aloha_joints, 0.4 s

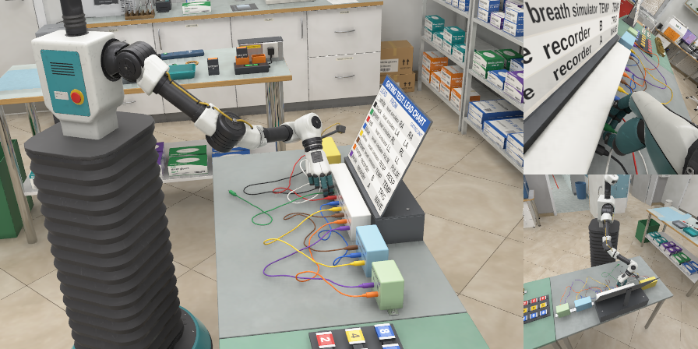R joints 3 49 63 19 -98 136, 226 -695 37, 4 -11 -99, -89 -46 2, 9, tips 12 35 123, 24 61 124, 6 58 125, -9 42 56, -22 40 51. Torso joints 451. Base. Camera -1450 -1221 969, 82 37 -44, 38 -92 -6
[0.061, 0.860, 1.100, 0.337, -1.712, 2.374, 0.10, 0.012, 0.035, 0.123, 0.024, 0.061, 0.124, 0.006, 0.058, 0.125, -0.009, 0.042, 0.056, -0.022, 0.040, 0.051, 0.451, 0.000, 0.000, 0.000]

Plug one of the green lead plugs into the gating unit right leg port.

[-0.157, 1.001, 1.478, 0.553, -1.858, 2.562, 0.18, 0.013, 0.030, 0.124, 0.024, 0.063, 0.125, 0.006, 0.063, 0.125, -0.010, 0.041, 0.059, -0.021, 0.039, 0.054, 0.451, 0.000, 0.000, 0.000]
